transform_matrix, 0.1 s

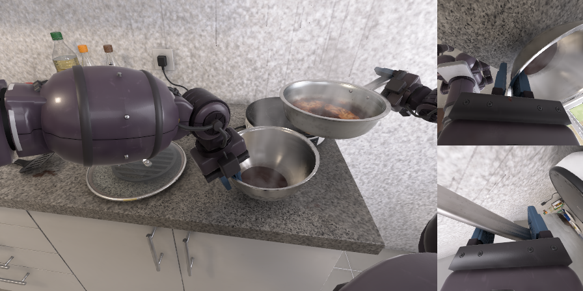R 454 -829 1094, 99 -13 1, 9 57 -82, 62. L 465 -287 1003, -5 -31 -95, -16 -94 31, 15. Camera 192 -54 1341, 65 -49 -58, -60 -80 0
right matrix: -0.099 0.087 0.991 0.454 -0.814 0.566 -0.131 -0.829 -0.572 -0.820 0.015 1.094; gripper: 0.062
left matrix: 0.986 -0.160 -0.050 0.465 -0.167 -0.936 -0.310 -0.287 0.003 0.314 -0.949 1.003; gripper: 0.015

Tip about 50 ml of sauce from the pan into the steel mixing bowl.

right matrix: -0.091 0.098 0.991 0.454 -0.762 0.634 -0.133 -0.827 -0.641 -0.767 0.017 1.098; gripper: 0.052
left matrix: 0.986 -0.159 -0.053 0.465 -0.167 -0.929 -0.329 -0.280 0.003 0.333 -0.943 1.020; gripper: 0.000
